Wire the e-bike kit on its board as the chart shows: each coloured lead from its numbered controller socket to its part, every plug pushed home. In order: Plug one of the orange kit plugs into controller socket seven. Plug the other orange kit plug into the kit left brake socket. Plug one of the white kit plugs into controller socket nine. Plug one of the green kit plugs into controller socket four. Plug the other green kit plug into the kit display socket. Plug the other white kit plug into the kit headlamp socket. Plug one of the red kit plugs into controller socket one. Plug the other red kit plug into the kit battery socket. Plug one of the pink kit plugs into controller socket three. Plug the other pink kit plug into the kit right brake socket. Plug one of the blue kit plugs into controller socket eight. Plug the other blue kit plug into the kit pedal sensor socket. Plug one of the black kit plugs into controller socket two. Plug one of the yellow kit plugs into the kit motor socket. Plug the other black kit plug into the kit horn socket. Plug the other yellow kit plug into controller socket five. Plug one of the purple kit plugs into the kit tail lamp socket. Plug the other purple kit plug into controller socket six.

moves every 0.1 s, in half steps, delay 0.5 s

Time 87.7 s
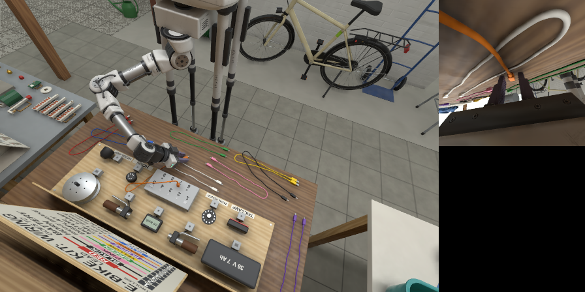C556 R478711375562570535451500587027e386656426

hold
hold
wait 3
R502478498
R502446500
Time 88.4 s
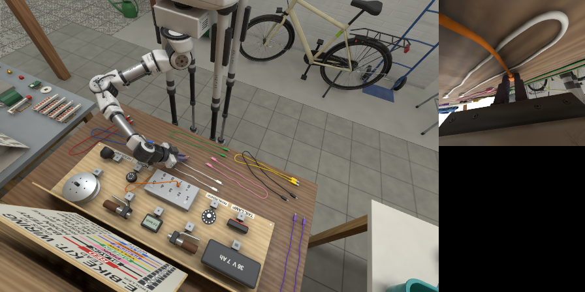C556 R478711376562571535451500587011e386656427

R502408500
R500384500
R501372496e491430494
R504372493500500502500
R508382475491502514500
R510400455483502531500
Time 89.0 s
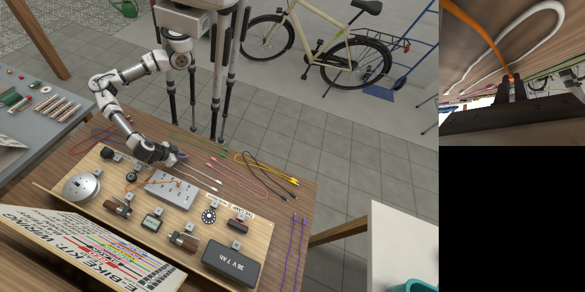C556 R478704376561571534451500587011e385651426

R514430427476504544500
R518458408475506550500
R519480396473506549500
R518496389472506551500
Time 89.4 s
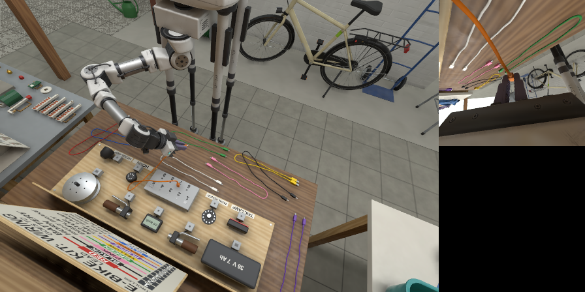C556 R478680375560572534451500587011e385636424

R517504387472504551500
R515506387472504553500e609452426
R515506387474504554500e613478427
R515506387474506554500
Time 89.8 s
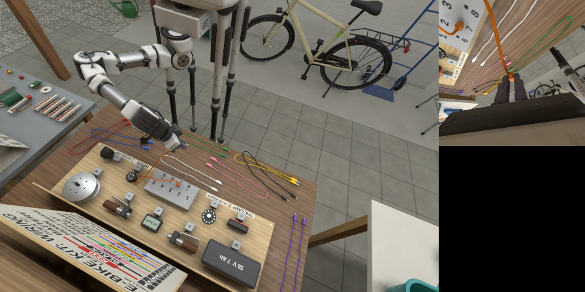C556 R481667360536591519454499589011e397614410

R515508385474506554500
R513508384473506556500
R513514386473504556500
R512526392476504554500
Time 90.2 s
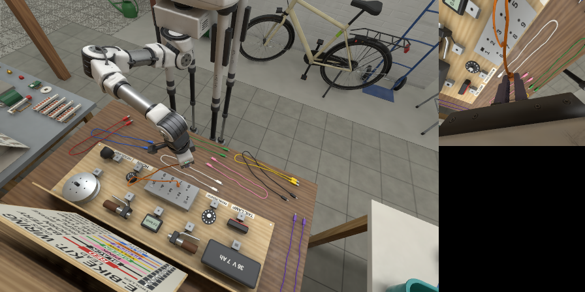C556 R485667338502600502457500590011e418604394

R511554404476504552500
R509578422479504549500
R505598450486500534500
R501602476494498517500
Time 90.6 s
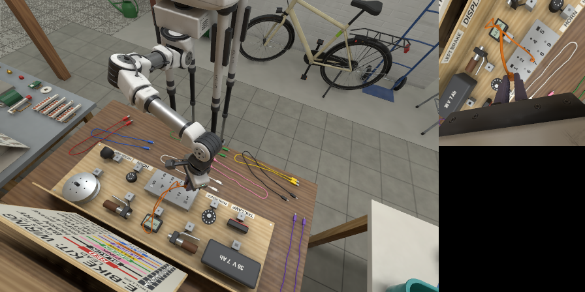C556 R488669315466593486461499592011e445604383

R496590491497498505500
R497570497
R498538500
R500516502
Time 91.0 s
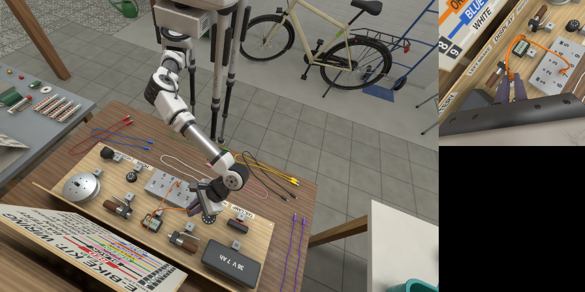C556 R491680298437574476465500593011e470618377

hold
hold
hold
hold
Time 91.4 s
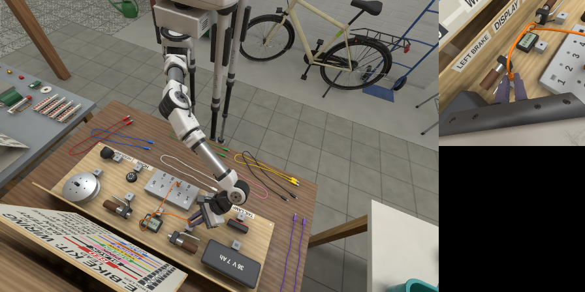C556 R491696296434571474464500593011e472627376

R498506500500502500500
R498512498
R498516498
R500512498
R500512500
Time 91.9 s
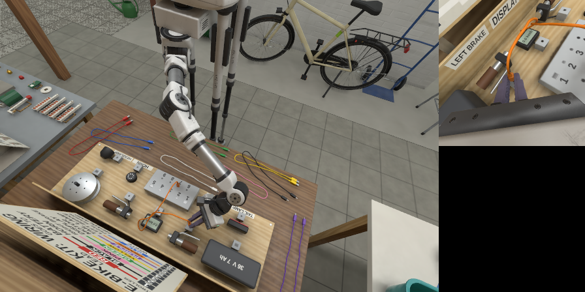C556 R491697296434571474464500593011e472627376

R500512500
R500514500
R500516500
R500514498500500498500
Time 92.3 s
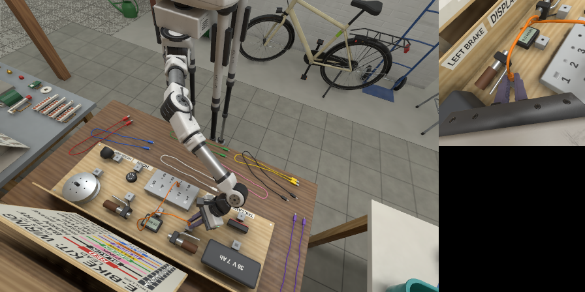C556 R490699296434571475465500594011e473629376

hold
hold
R500514498
R500518498
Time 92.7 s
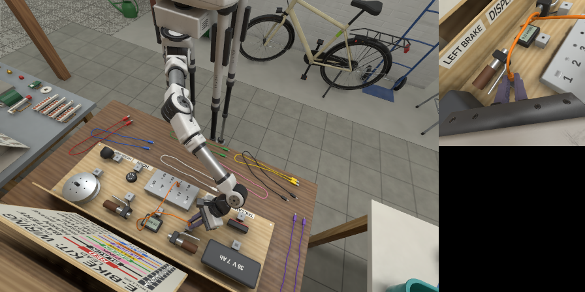C556 R490701296434571475465500594011e474630376

R500524498
R500528498
R500528498
hold
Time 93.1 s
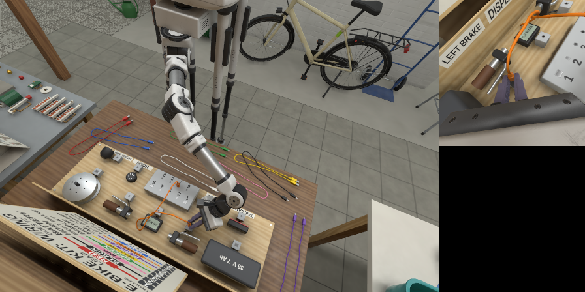C556 R490702296434571475465500594011e474631376

hold
R500512500
R502504500503498497510
R502502500503500497508
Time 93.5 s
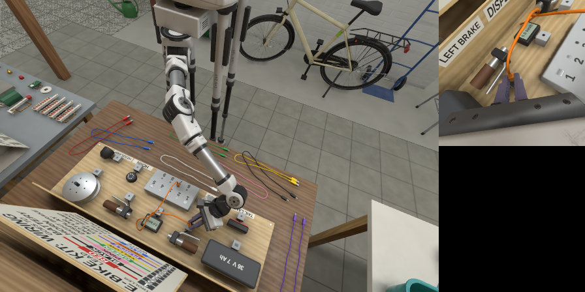C556 R490703296433570475465500594011e475632376

hold
hold
hold
hold
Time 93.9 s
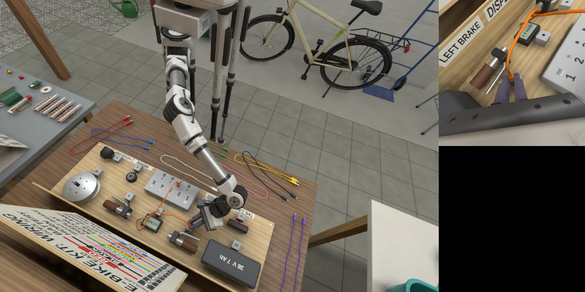C556 R490703296433570475465500594011e474632376

R502496500
R515480505500500502500
R530458511
R542424513
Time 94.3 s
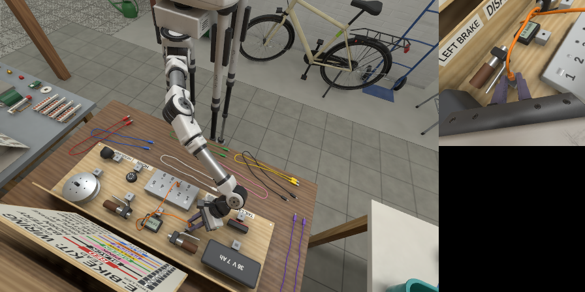C556 R491703296434571476465500594019e474632376

R540398515500504498500
R528386510503510484500
R517392506509518469500
R507408504511524457500
